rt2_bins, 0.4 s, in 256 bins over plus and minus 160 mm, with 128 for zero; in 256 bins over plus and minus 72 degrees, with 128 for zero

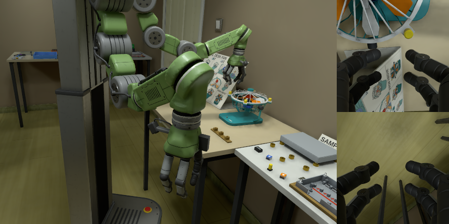R 352 -519 155, 0 0 -100, 34 94 0, 35, tips 19 -26 146, 18 25 147, -18 25 147, -18 -25 146. L 548 405 190, -4 11 -99, -91 -41 -1, 33, tips 18 24 147, 18 -24 147, -18 -24 147, -18 25 147. Base. Camera 373 -1008 516, -11 93 -36, 99 14 5

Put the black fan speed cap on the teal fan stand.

0 128 128 128 128 128 128 184 128 128 128 128 128 128 128 128 128 128 128 128 63 181 101 139 133 133 189 128 128 128 128 128 128 128 128 128 128 128 128 128 128 128
